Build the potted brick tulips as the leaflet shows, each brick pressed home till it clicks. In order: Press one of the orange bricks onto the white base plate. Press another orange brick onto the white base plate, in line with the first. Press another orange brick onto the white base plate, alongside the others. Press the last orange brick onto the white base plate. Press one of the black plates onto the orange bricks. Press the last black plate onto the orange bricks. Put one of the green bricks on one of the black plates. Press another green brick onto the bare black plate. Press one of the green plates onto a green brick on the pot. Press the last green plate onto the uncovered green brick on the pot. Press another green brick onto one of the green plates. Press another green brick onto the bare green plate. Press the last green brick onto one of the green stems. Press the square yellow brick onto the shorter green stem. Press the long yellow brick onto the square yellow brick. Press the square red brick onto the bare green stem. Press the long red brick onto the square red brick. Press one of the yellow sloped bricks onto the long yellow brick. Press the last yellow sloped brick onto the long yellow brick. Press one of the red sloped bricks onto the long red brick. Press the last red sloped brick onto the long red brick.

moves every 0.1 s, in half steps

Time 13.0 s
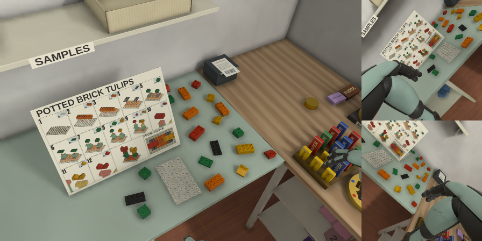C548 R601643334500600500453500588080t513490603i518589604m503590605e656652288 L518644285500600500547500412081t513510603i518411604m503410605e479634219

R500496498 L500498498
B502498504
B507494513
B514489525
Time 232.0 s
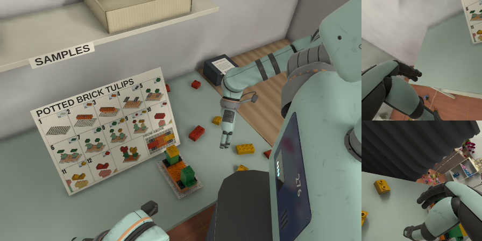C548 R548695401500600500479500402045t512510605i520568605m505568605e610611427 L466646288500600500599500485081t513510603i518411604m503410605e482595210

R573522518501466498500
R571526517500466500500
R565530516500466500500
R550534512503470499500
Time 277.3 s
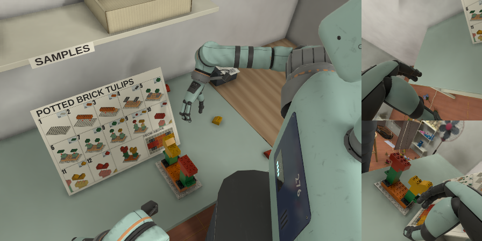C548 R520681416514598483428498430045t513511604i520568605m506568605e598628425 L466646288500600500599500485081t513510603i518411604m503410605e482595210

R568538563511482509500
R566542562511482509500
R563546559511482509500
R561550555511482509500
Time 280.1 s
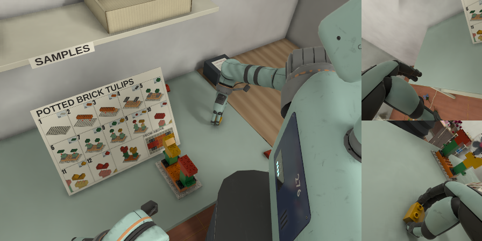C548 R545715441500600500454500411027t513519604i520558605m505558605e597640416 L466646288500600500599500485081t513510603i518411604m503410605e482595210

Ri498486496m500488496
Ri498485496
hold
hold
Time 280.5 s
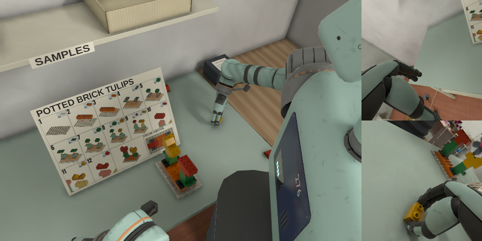C548 R545715441500600500454500411026t513519604i520557605m506558605e597640416 L466646288500600500599500485081t513510603i518411604m503410605e482595210

hold
R501472498500502500500
R498446495500506500500
R491430483500510500500e538474501
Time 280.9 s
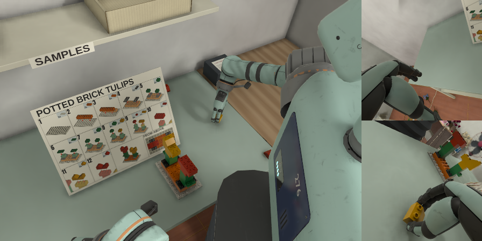C548 R545709441500600500452500412026t513519604i520557605m506558605e601638416 L466646288500600500599500485081t513510603i518411604m503410605e482595210

R483422472500514500500
R473418458500518500500
R462422444499518502500
R455432433497518501500
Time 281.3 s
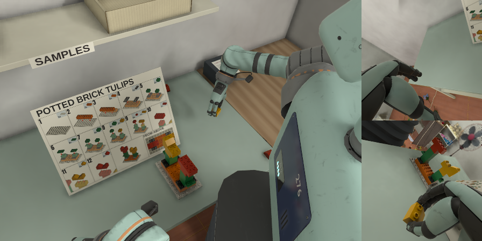C548 R539693432500600501441501419026t513519604i520557605m506558605e610631416 L467646288500600500599500485081t513510603i518411604m503410605e482595210

R449442428498518499500
R446450424500518500500e501502498
R446458421499518502500
R443464418497518501500
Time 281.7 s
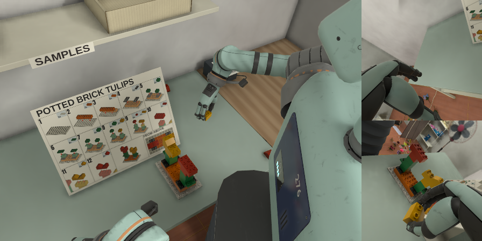C548 R527682416501600501431502428026t513519604i520557605m506558605e610630416 L466646288500600500599500485081t513510603i518411604m503410605e482595210

R441468417497518501500
R441474417499518502500e464526503
R441480417499518502500e455536498
R443486418499518502500e447540496
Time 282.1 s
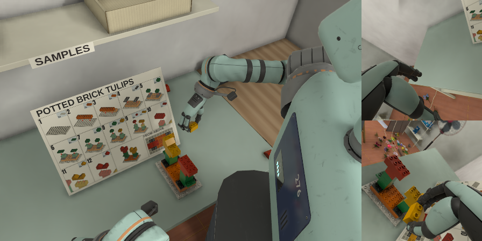C548 R514677398502600500421501438026t513519604i520557605m506558605e602635418 L466646288500600500599500485081t513510603i518411604m503410605e482595210

R445492423500518500500e443544491
R455504438500514500500
R468512455499510502500
R487508474499506502500
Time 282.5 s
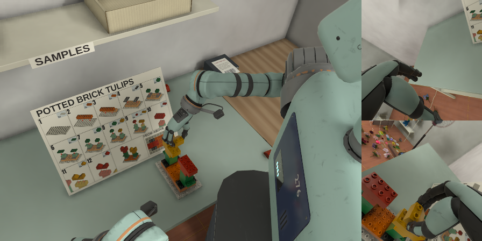C548 R503678384502600500415502447026t513519604i520557605m506558605e591644415 L466646288500600500599500485081t513510603i518411604m503410605e482595210

R498500492
Rt503526491
R503498499
hold
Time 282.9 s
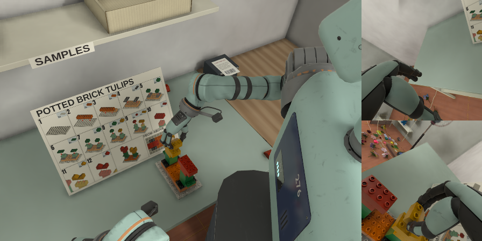C548 R503678383501600500415501448026t513519604i520557605m506558605e591645414 L466645288500600500599500485081t513510603i518411604m503410605e482595210

hold
R504512497497500498500
R504528497495502497500
R502526501
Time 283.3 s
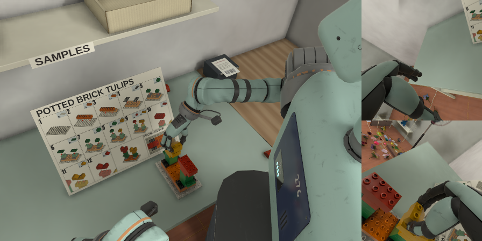C548 R503683383503600497414501449026t513519604i520557605m506558605e591646413 L466646288500600500599500485081t513510603i518411604m503410605e482595210

R498518503
R499510502
R499502502
R501498503
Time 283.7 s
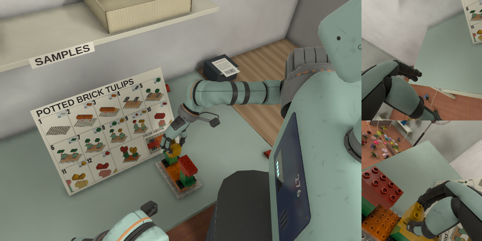C548 R502685384503600497414501449026t513519604i520557605m506558605e591647412 L466646288500600500599500485081t513510603i518411604m503410605e482595210

R500496504
R498498503
R499502502
hold
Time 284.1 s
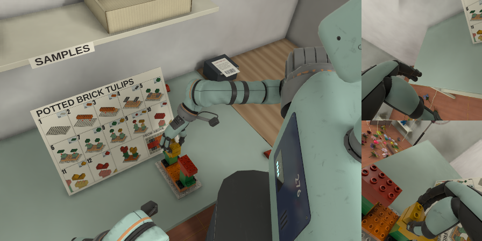C548 R502686384503600497414501449026t513519604i520557605m506558605e591647412 L466646288500600500599500485081t513510603i518411604m503410605e482595210

hold
R503504499t504529489i498484495m498487495
R503508499t505532487i498482494m498485494
R503514499e500510488
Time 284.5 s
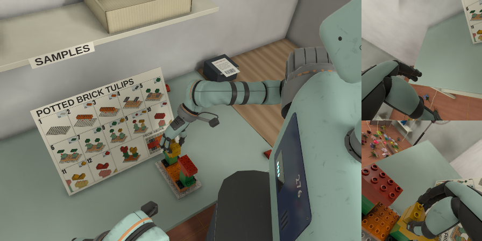C548 R502686384503600498414501449025t513520604i520557605m505558605e591647412 L466646288500600500599500485081t513510603i518411604m503410605e482595210

R502518501t505532487e501512487
hold
R502512501t504533487m500485494
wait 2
R502504501t502518496i499491498m500492498
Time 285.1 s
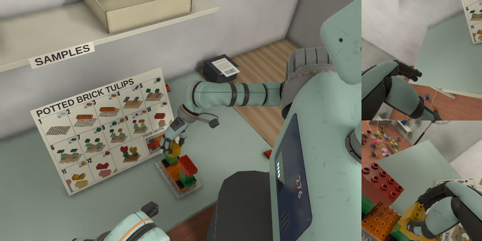C548 R502687384502600498414501449025t513519604i520557605m505557604e591648411 L467646288500600500599500485081t513510603i518411604m503410605e482595210

R502498501t500500499i500499500m499500500
R503498499t500499500i500501500m499501500
R503498499t500499500i500502500m499501500
Rt500499500i500502500m500502500
Rt500498500i500503500m500503500
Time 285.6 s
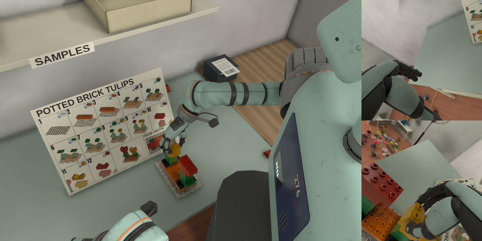C548 R502687384503600498414501449030t513516604i520559605m504560605e591647411 L466646288500600500599500485081t513510603i518411604m503410605e482595210

Rt500495500i500505500m501507500
Rt500497500
R501494498t500499500m501502500
R503472499
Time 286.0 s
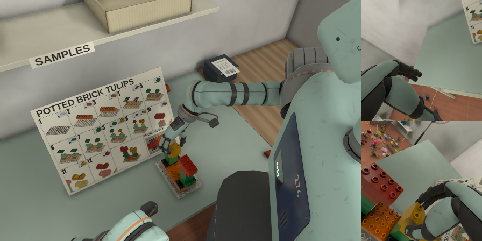C548 R502686384503600498414501449039t512513604i520564605m505566605e591647411 L466646288500600500599500485081t513510603i518411604m503410605e482595210

R507450504502500501500
R524446527505500503500e524468523
R542454551509500505500t500498501i500503500m500503501e552458518
R552468571510502506500t500497501i500504500m500504501e568454510
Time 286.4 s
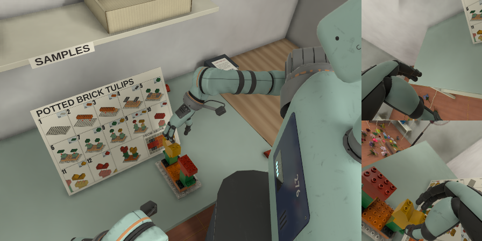C548 R507676391501600501414501449039t512513604i520565605m505565605e597640416 L466646288500600500599500485081t513510603i518411604m503410605e482595210

R553482585510502506500t500497500e569458500
R546492594512500507500e558464494
R538498597512500507500e543472492
R527502600512502507500e529484493
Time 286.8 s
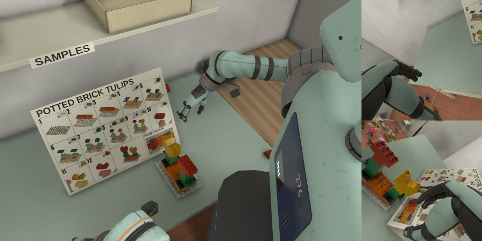C548 R516674408496600508414501449045t512511605i520568605m505568606e610632415 L467645288500600500599500485081t513510603i518411604m503410605e482595210

R516506603512502507500e513492498
R506510604512502507500e496500503
R498512602512502507500e482506508
R487514601512502507500e468514512
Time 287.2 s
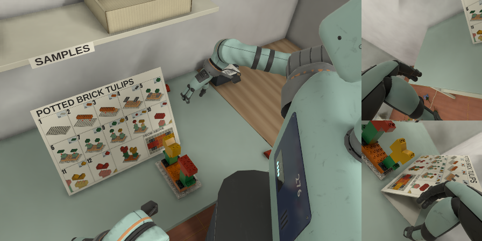C548 R518676435490598518413500450045t512510604i520568605m505568606e609632416 L466646288500600500599500485081t513510603i518411604m503410605e482595210

R476516599513502505500e454518516
R467520596515502506500
R459524589514502508500
R451526583512502507500
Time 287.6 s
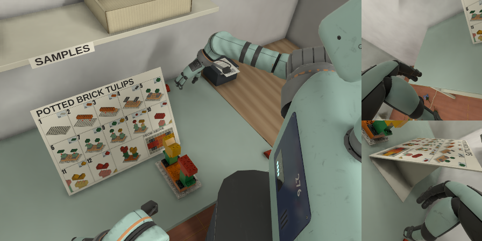C548 R511681457485595526413500451045t512510604i520568605m505568606e597636420 L466646288500600500599500485081t513510603i518411604m503410605e482595210

R449528575513502505500
R456532553511502504500
R468532533509502505500
R482518515
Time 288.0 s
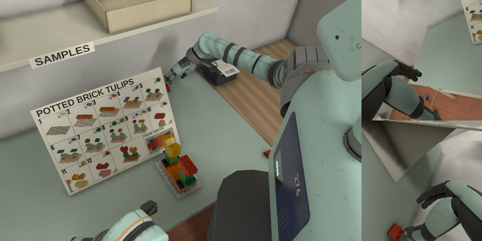C548 R501689470482593533412499452045t512510604i520568605m505568606e583640421 L466646288500600500599500485081t513510603i518411604m503410605e482595210

hold
hold
hold
R501498498 L501500498
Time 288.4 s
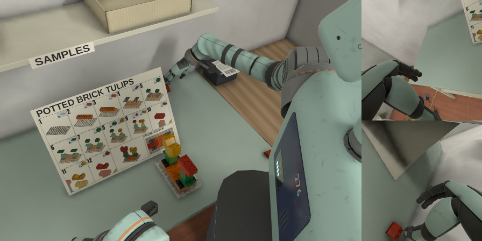C548 R501689471481592534412500453045t512510604i520568605m505568606e582640421 L466645288500600500599500485081t513510603i518411604m503410605e482595210

R501508498e501506503 L501508498e497510501
R501524498501500498500e505516507 L501524498e495524502
R501538498e504528509 L501540498e492540502
R501546498e503534506 L499548497e491548500
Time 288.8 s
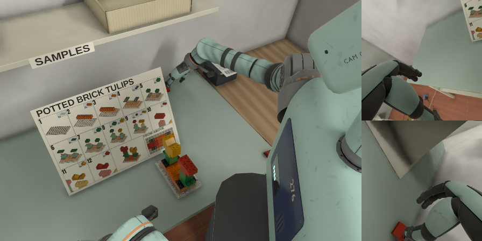C548 R501696471482592534412501453045t512510604i520568605m505568606e582644422 L466652288500600500599500485081t513510603i518411604m503410605e481601210

R501546498e502534505 L499546497500500500500e491546500
R501536498e503532506 L502538497e490540501
R501532498e503532506 L504534497e489538503
R503526499e505530507 L504528497e487532502
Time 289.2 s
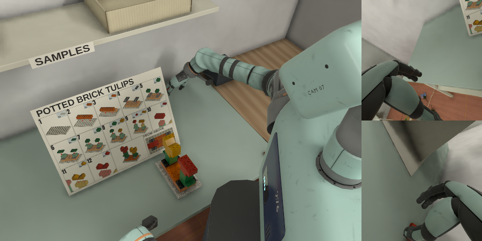C548 R500705471482592534412501453045t512510604i520568605m505568606e583651424 L466661288501600500599499485081t513510603i518411604m503410605e479610211

R503512499e508520507 L504514497e489518503
Re504506505 L504500497
R501494498
hold
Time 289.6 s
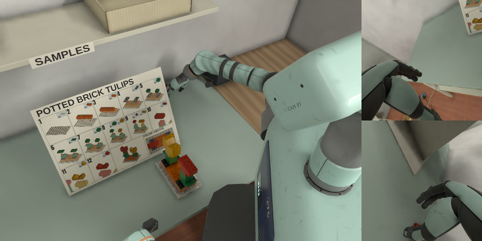C548 R500707471482592534412501453045t512510604i520568605m505568606e584653425 L466664288500600500599500485081t513510603i518411604m503410605e478612211

hold
L501500498
R495494504
R489484515
